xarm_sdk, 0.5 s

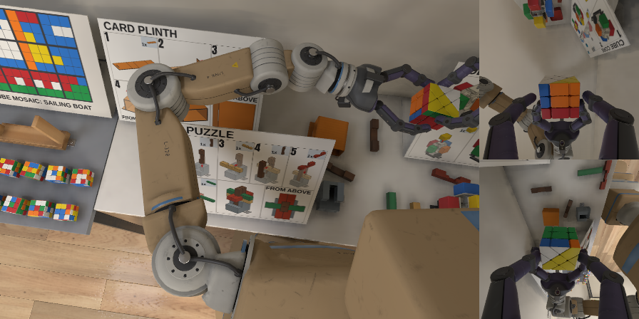R 404 -79 1188, 0 42 -91, -100 0 0, 54, tips 0 -36 146, 0 35 147. L 403 -56 1163, -1 -99 -12, 100 -1 0, 75, tips 0 46 146, 0 -45 147. Base. Camera 52 216 1691, 29 6 -95, 25 -97 1
right.set_servo_cartesian([403.8, -78.7, 1188.1, 180.0, 25.0, -90.2])
right.set_gripper_position(366)
right.move_thumb(0.0, -35.6, 146.5)
right.move_index(0.0, 35.4, 146.9)
left.set_servo_cartesian([402.6, -55.8, 1163.0, 180.0, 83.4, 89.6])
left.set_gripper_position(507)
left.move_thumb(0.0, 46.4, 146.4)
left.move_index(0.0, -45.5, 146.8)
base.move(0.0, 0.0, 0.0)

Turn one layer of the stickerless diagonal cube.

right.set_servo_cartesian([403.9, -78.7, 1188.2, 180.0, 25.0, -90.2])
right.set_gripper_position(264)
right.move_thumb(0.0, -34.0, 146.3)
right.move_index(0.0, 32.7, 146.7)
left.set_gripper_position(508)
left.move_thumb(0.0, 46.9, 146.4)
left.move_index(0.0, -45.8, 146.8)
base.move(0.2, -0.1, 0.0)
